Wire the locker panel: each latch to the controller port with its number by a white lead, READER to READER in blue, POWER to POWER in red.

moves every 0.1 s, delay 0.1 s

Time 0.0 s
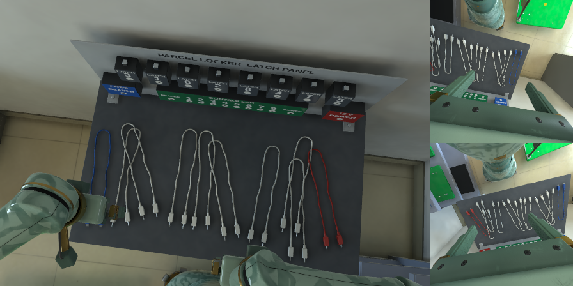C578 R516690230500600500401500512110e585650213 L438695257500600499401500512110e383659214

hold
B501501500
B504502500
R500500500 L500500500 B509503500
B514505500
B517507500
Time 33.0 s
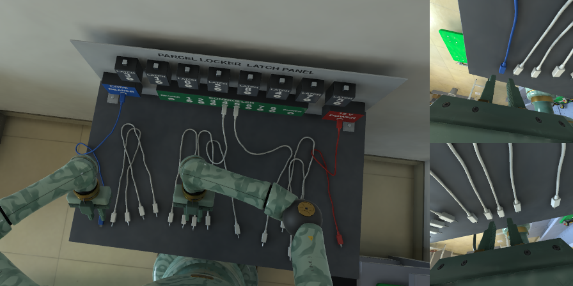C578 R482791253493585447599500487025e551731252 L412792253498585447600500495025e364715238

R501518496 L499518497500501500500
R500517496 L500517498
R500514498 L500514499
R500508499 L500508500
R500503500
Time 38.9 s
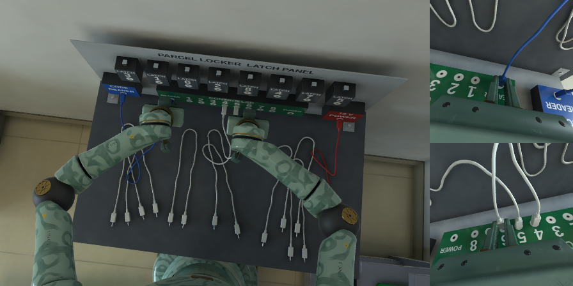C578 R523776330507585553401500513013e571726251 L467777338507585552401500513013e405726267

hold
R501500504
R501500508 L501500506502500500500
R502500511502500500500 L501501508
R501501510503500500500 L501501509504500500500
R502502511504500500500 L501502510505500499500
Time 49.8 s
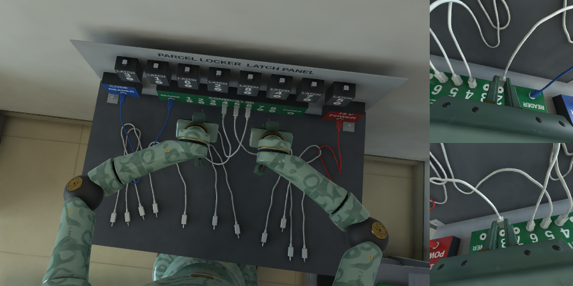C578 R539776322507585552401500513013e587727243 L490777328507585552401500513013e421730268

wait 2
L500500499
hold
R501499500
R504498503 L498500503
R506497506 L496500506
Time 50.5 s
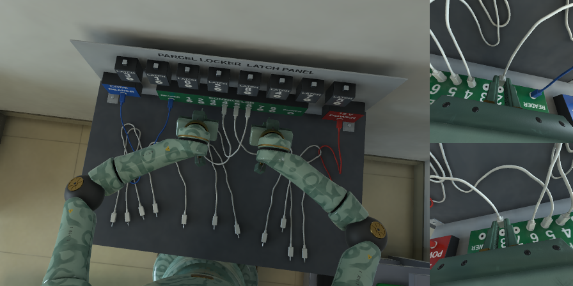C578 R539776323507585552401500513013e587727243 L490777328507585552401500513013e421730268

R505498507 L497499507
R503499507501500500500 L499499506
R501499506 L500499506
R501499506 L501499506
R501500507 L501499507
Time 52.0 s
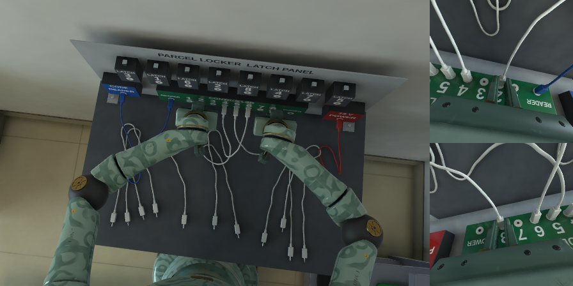C578 R541775330506584554401500512013e584726245 L489777335507584554401500513013e424729269

R502501510498501500500 L501501509498500500500
L501501509498500500500
R502502508501500500500
hold
hold
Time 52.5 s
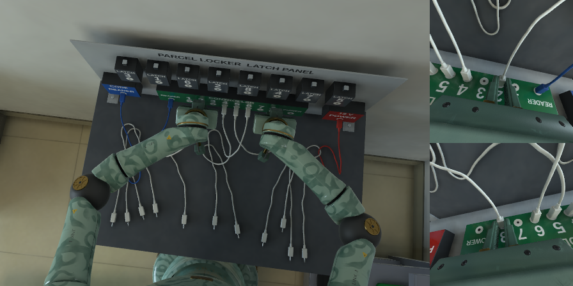C578 R541775330507585552401500512013e583725246 L489777336506586551401500513013e425728269

R501501504 L500501504
R501500500502500500512 L500500500502500500512
R501500499
L500500499
hold
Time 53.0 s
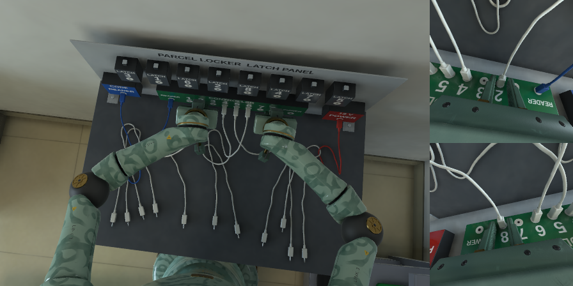C578 R542775330507585553401500513025e584726245 L490777336506585552401500512025e424729269

R499498498 L499499498500500500500
R499494492 L499496494
R498489483500497500500 L499491486500501500500e489498500
R495485470500489500500e523493488 L498486474500506500500
R492484460499481500500 L497483465500511500500
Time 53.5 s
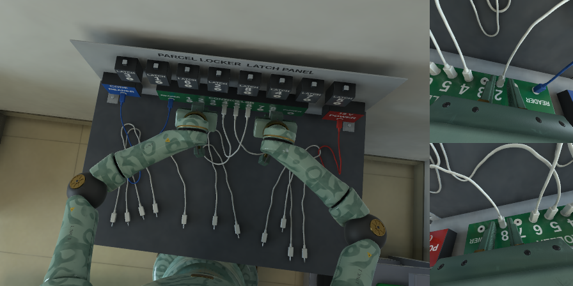C578 R541772325505585553400500509025e590724242 L489775331507585552401500514025e419728269

R490490458499472500500 L497488462500519500500
R489497461499466500500 L498494463500526500500
R490502464499463500500 L499499467499529500500
R492503464499462500500 L499502469499530500500
R494504462499462501500 L498503470499531500500
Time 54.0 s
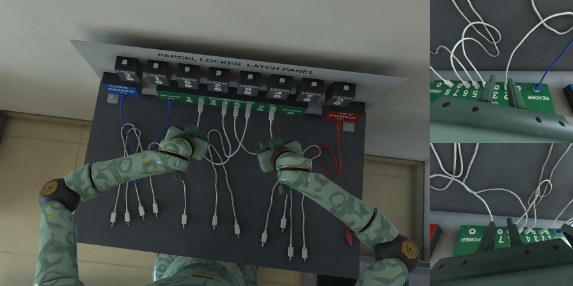C578 R535769304476585547412501453025e605721229 L488770312528585545416500554025e402728264

R496504460499462501500 L497503470499531501500
R500504458499462500500 L495503469500531500500
R504505457499462500500 L493504469500530500500
R507505456499462501500 L491504469499530500500
R511506456499462501500 L489505469499530500500
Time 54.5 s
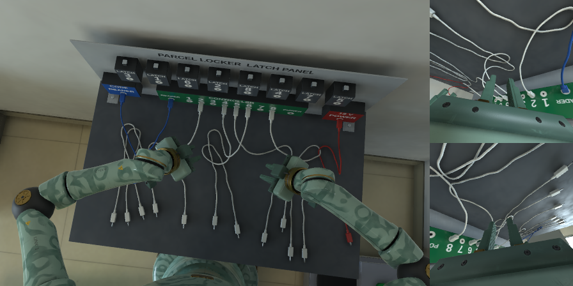C578 R536771280450585516469500405025e613717218 L484772294549585520463500593025e389726259

R516507456499463501500 L487506469500530500500
R520507456499463500500 L484507469500530500500
R524508458499463500500 L482507470499530500500
R529508460499462500500 L480508470499530501500
R533509463499462500500 L477509472499530501500
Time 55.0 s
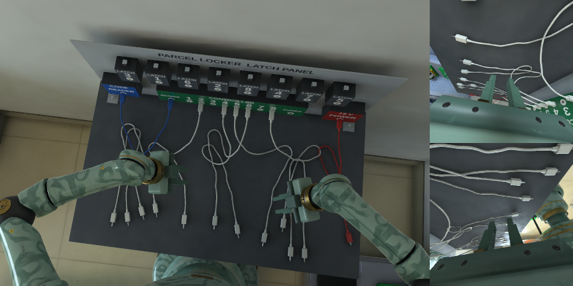C578 R545775259450585484530500405025e618715211 L476775279553585493513500599025e380723254

R537510466499462500500 L474510473499530500500
R540511470499463500500 L472510476500530500500
R542511474499463500500 L471511478500530501500
R545512479499463500500 L469512480500530501500
R547513485499463500500 L468513483499529501500
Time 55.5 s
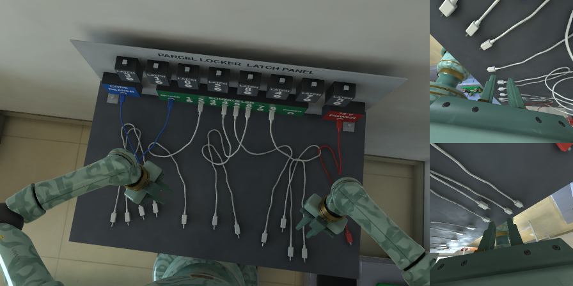C578 R569782242474585454588501452025e619714208 L460782265539585464568499573025e376722250

R546513491499464500500 L468514486499528501500
R545512495499465499500 L468513490500528500500
R538511500500471499500 L473511494500523500500
R530509502500477500500 L478509496500518501500
R520506503500484500500 L485507498500513501500
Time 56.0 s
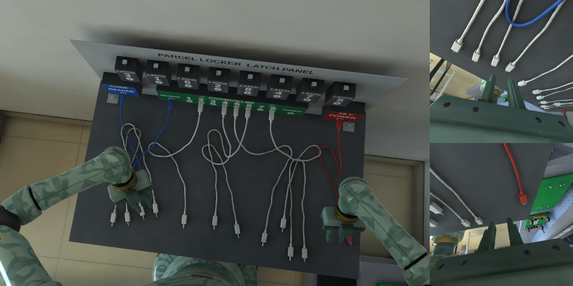C578 R589788240501585447600500503025e619716208 L445788260521585451592499538025e375723249

R512504502500490499500 L491504499500508501500
R506502501500495499500
L499500500
L499500500500500500500
R500500500
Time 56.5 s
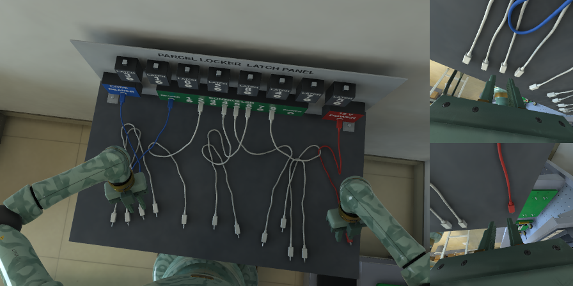C578 R593789240509585448599500516025e618716208 L442790260515585449596500529025e376723249

hold
hold
R505499501
R511499502
R515500502
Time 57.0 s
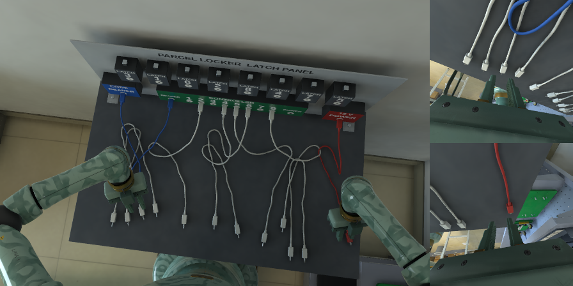C578 R596789241509585448599500516025e618716208 L442790260515585449596500528025e376723249

R515500502500501500500
R510500502
R506500501
hold
R500499500
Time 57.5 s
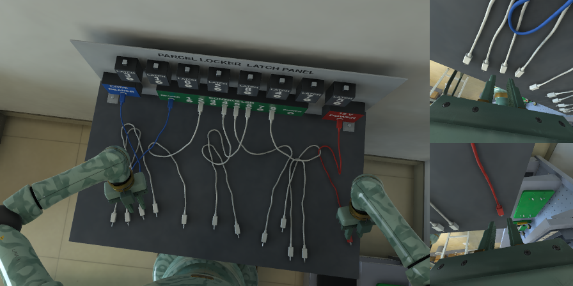C578 R601789242508585448599500515025e619715207 L442790260515585449596500529025e376723249

hold
hold
R500505498 L501505498
R501511497 L503511496
R501516497500499500500 L503516496
R500519497 L502518497
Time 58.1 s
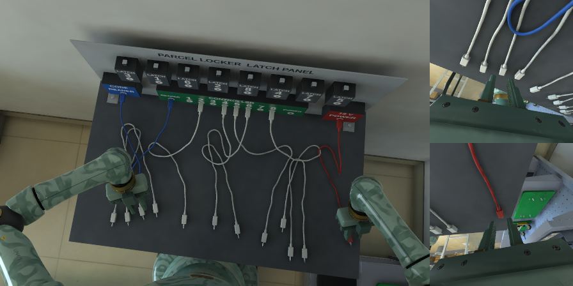C578 R601795241509585448599500516025e618718207 L443795259515585449596500528025e377725249

R500517497 L501517498
R500513499 L500514499
R500508500 L500508499
R500503500 L500503499
L500501500
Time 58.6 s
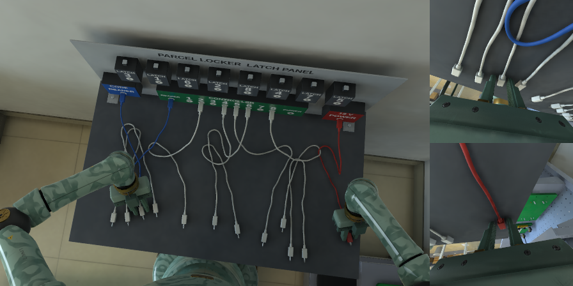C578 R601800240509585448599500516025e617721207 L443800259515585449596500528025e378728248

hold
hold
R500501500500500500475 L500501500500500500475
hold
hold
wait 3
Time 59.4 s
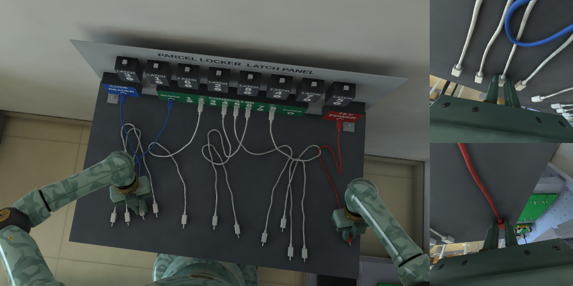C578 R600800240508585448599500516013e617721207 L443800259515585449596500528013e379728248

R498492499500502500500 L502494500501499500500
R493483498500506500500 L505486500501496500500
R480476498501516500500 L514477502500488500500
R467475498500526500500 L524473505500481500500
R461478501500532500500 L530476509500475499500
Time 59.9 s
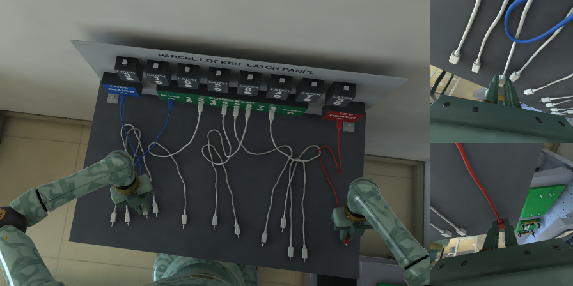C578 R592791240497585448600500493013e619716206 L449791260523585453590500544013e377725249

R457482505500536500500 L533480511500472499500
R455484510500538500500 L533483514500470499500
R456486515500537501500 L532486517500470499500
R458488521500537501500 L531488520500470499500
R461490525501538501500 L529489523501470500500
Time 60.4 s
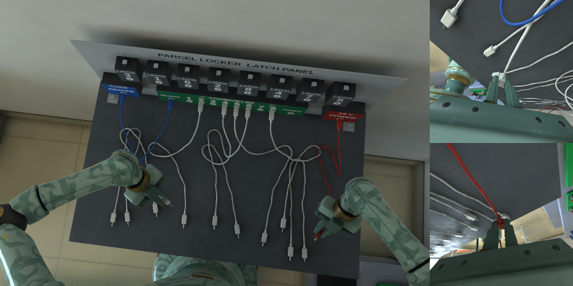C578 R570783246465585461574499432013e620714206 L467783268544585471554500584013e378725251

R464491529501538500500 L526490524501470500500
R468492532501537500500e499499504 L524492524500470499500
R471493535501537500500 L522493526500470499500
R475493538501538500500 L520493527501470500500
R480493538501538501500 L518493527501470500500
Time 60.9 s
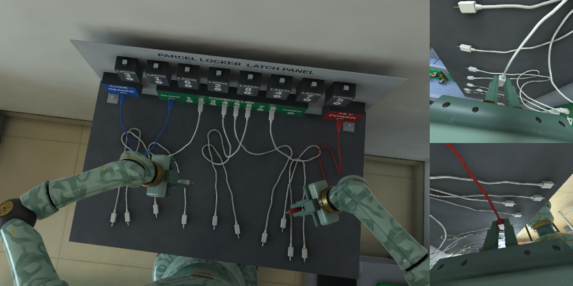C578 R553778264448585493513499401013e619714208 L480779282553585500500500600013e384727254

R484494539501538501500 L516494527501470500500
R487494540501537500500 L514495527501470500500
R491494540501537499500 L513495527501469500500
R494495539502538499500 L512495526500469500500
R497495538502538500500 L511496525500469500500
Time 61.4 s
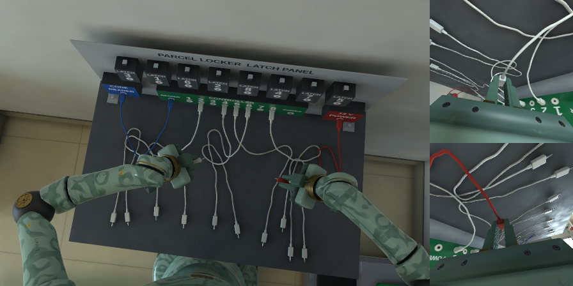C578 R547776285456585528447500415013e616717213 L488776296545585528446501584013e394730259

R500495536501538500500 L510496524501469500500
R503496534501539500500 L510497524501469501500
R506497533502538499500 L510498523500470501500
R507497532502538499500 L510499524500470500500
R507498533501537500500 L510501528501471500500
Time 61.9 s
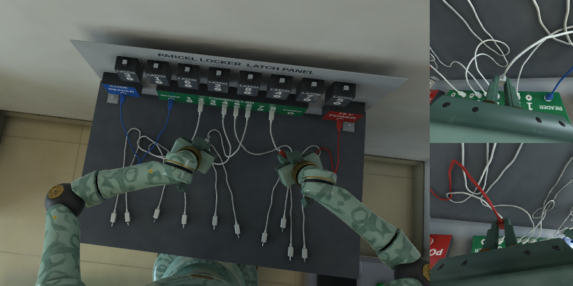C578 R549774303484585550404500470013e609722223 L494775310522585547409500541013e412734264

R508500535501534500500 L510502532501474500500
R507502535501526499500 L509503531500482500500
R505503533501518499500e477503524 L507504527500490500500
R503503525501509499500 L503503519501495500500
R502502515500503500500 L501501512
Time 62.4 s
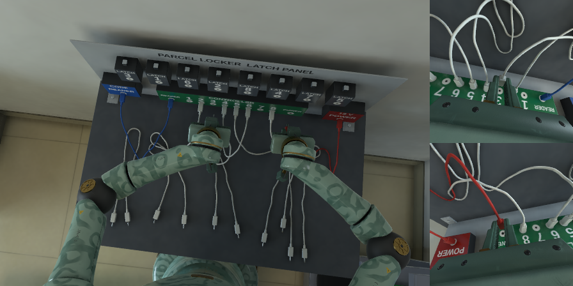C578 R553776321506585552401500512013e597726236 L499777325507585552401500512013e429733267

R501500507500501500500 L501500506
R501499503 L500500502
hold
hold
hold
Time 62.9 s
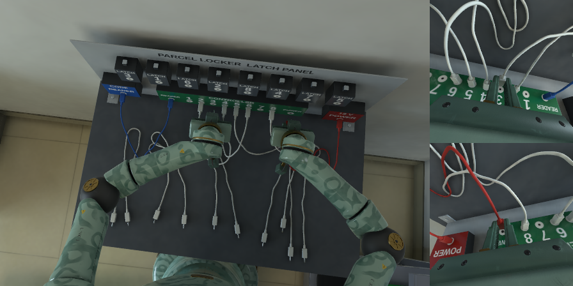C578 R553776322507585552401500513013e595726237 L499777326507585553401500512013e429733267

R502500502501500500500 L498500504
R505500506 L496500508
R505499507501500500500 L497499508
R502499506 L498499507e502494503
R501499505 L500499507e503494503
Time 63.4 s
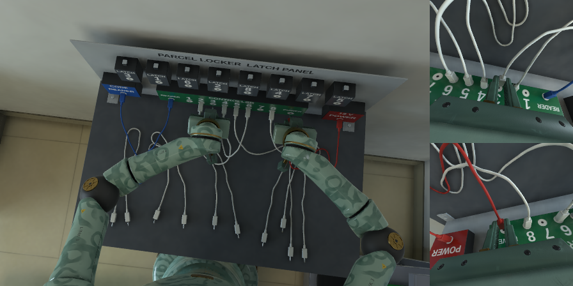C578 R555776325507584553401500513013e595725237 L498777330507585553401500513013e430731268

R501499506 L500499507e504496503
R501500507 L501500507
R501500508501500500500 L501500507501500500500
R501500507 L501500505
hold
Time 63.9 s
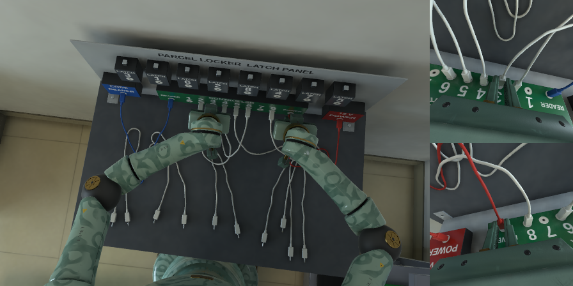C578 R555776327507584553401500513013e593725239 L498777333507585553401500512013e432730268

hold
R501501507 L501500507
R501501509502500499500 L501501511501500500500
R501502511504500499500 L501502511503500500500
R501503510504500500500 L501502510505500500500
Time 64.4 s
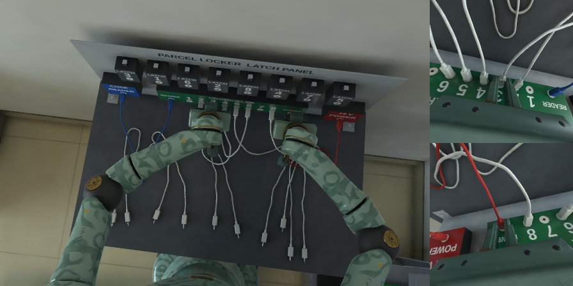C578 R555776328508583555401501513013e592726239 L498777335506584554401500512013e433729269

R501502509501500500500 L501502509502500500500
R501502509498500501500 L501501509498500500500
hold
R501502509500500500500
L501502509501500499500
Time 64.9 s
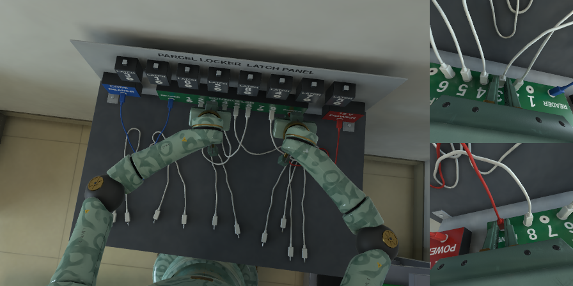C578 R555776328507585553401500513013e592725240 L498777335506585552401499513013e434729269

hold
hold
R501500504 L500501504
R500500500501500500512 L500500500501500500512
R500499499
L499500500
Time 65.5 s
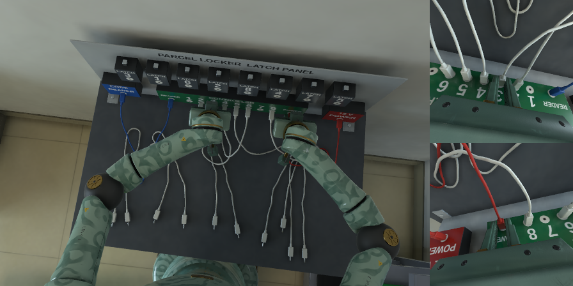C578 R555776329507584553401500513025e593725239 L498777335506585552401499512025e433729269

hold
R500499498 L500498498
R499495492 L499495493
R497489483500497500500 L498490484500502499500
R492484469500489500500 L497485471500508499500
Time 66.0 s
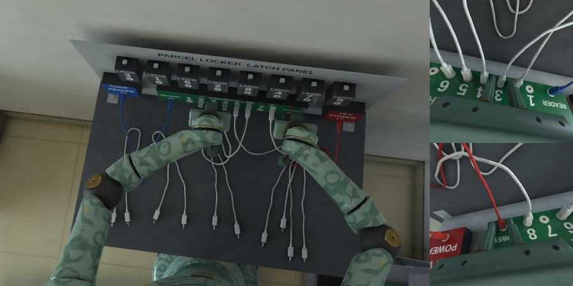C578 R555774325506584554401500511025e595725237 L498775331507585553401500514025e430730268

R487484459500481500500 L496484460500515500500e467503497
R482490457499472501500 L495489458500523501500
R477497460499465501500 L494496460500530501500
R475501463499463500500 L493501463499534500500
R475503462499461500500 L492503464499535500500
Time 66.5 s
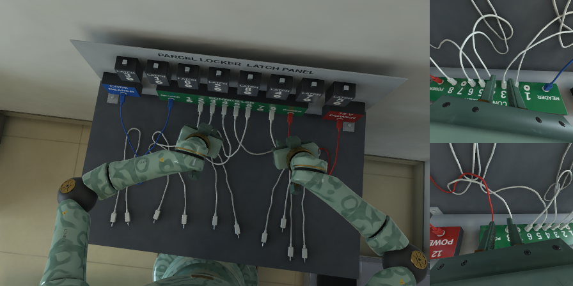C578 R546769305482584551406500466025e608721225 L495770312526584547414499550025e409731265

R476504460499461500500 L490503464499535500500
R479504458499462501500 L487504463499535501500
R483505456499462501500 L484505463499535501500
R487505455499462500500 L482505462499535500500
R491506453499461500500 L479505461499535500500
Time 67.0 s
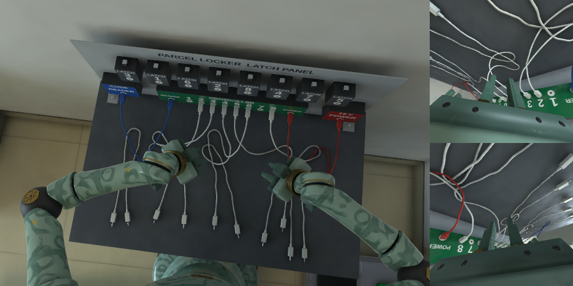C578 R535772283453585526451500413025e613719218 L488772293548585521462499592025e391728258

R495507452499461501500 L477506462499534500500
R501507452499462501500 L474508463499534500500
R506508453499462500500 L471509464499534500500
R511509454499461500500 L468509465499535500500
R516510456499461500500 L465510467499534500500
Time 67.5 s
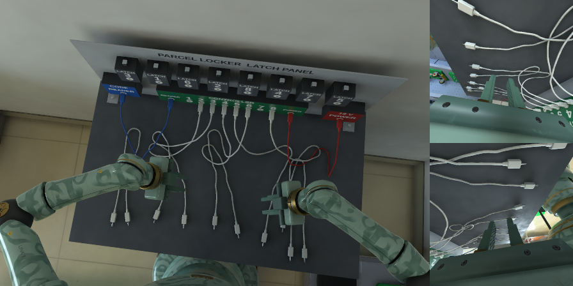C578 R535775258448585490520500402025e615718214 L474776273551585488524499597025e378724251

R522511459499461500500 L462511470499534500500
R526511463500462500500 L461512473500534501500
R530512466500462500500 L459513477500534501500
R534514470499462500500 L457513480499534501500
R536514476499462500500 L457514485499534500500
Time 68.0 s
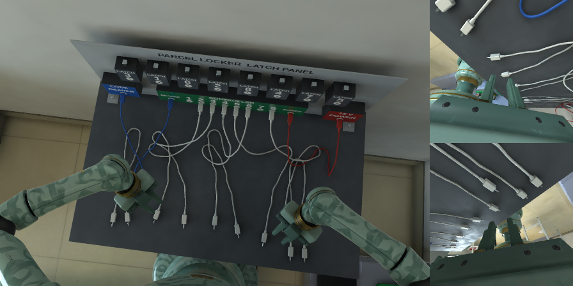C578 R548782238467585459579501439025e617718211 L453782259534585460576499565025e371721246

R536514482499464500500 L458514490499532500500
R532513488499470499500 L464513493499527501500
R526510493500476499500 L472511496500521501500
R518507496500483500500 L481507499500515501500
R511504498500490500500 L488504500500509501500
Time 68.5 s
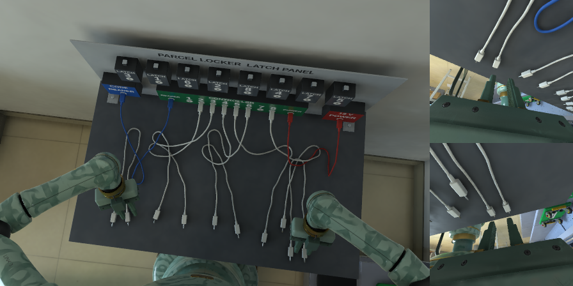C578 R564788230494585447599500489025e616719210 L434789255511585449598499521025e370721244

R505502500500495499500 L495502500500504500500
hold
R500500500 L499500500
hold
hold
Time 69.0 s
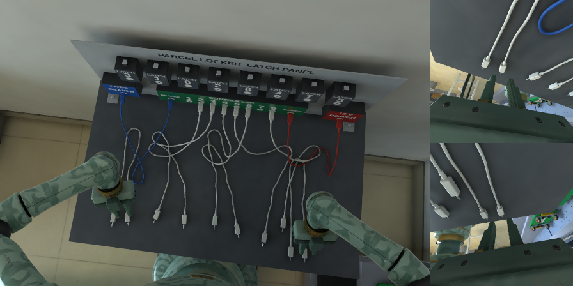C578 R566789230498585447600500496025e616719211 L432790256508585448599500515025e370721244

hold
R500505498 L500505498500501500500
R500511497500499500500 L500511496500502500500
R500516497 L501516496
R501518497500499500500 L501519498500501500500
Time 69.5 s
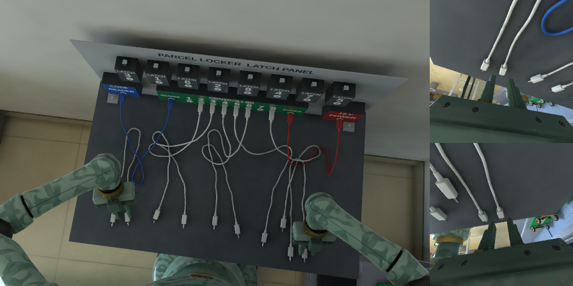C578 R566794229498585447600500497025e615721210 L432794254507585448599500514025e372723244

R500517498 L500518498
R500513499 L500513499
R500508499 L500508500
L500503500
hold
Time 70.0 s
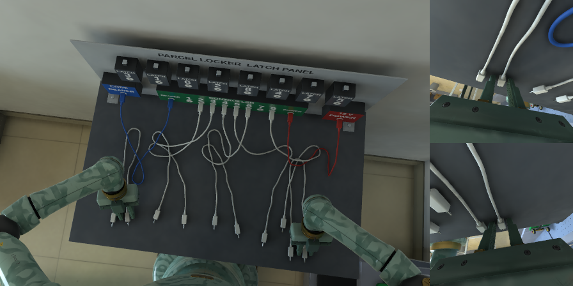C578 R566800229499585447600500497025e614724210 L432800254507585447599500513025e373726244

R500501500500500500475 L500501500500500500475
hold
hold
L501501500501500500500
hold
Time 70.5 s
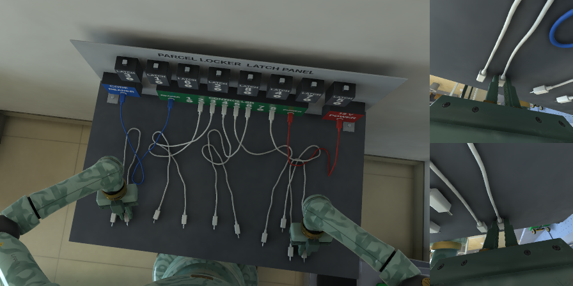C578 R566800229498585447600500497013e614725210 L432800254507585447599500513013e373726244

hold
R498492500501502500500 L503493500500498500500
R493482501501507500500 L507484500500494500500
R480475504500517500500 L517476502500486500500
R468474507500526500500 L528473504500477500500
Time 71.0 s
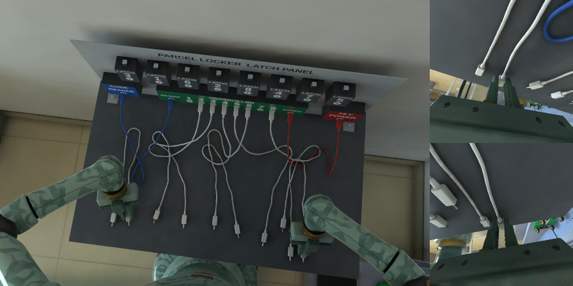C578 R562793230492585448599500484013e615722210 L436794254512585449597500523013e372724244

R461477513500533500500 L535475508500471500500
R459481518500536500500 L537480512500468499500
R459484524500538501500 L537484517500466499500
R461487528500538501500e498499506 L535486520501466499500
R464489533501538500500 L533488524501466499500
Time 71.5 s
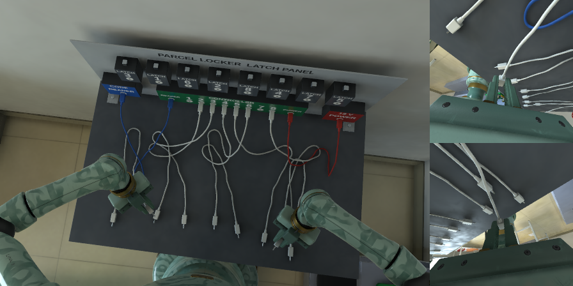C578 R541783241461585464568499427013e615720213 L455783262539585464567500574013e372723245

R468490536501538500500 L531489527501466499500
R471491540501538501500 L528490529500465499500
R475492542501538501500 L524491531500466500500
R480493543501538500500 L521492533501466500500
R485494545501538500500 L519493534501465500500
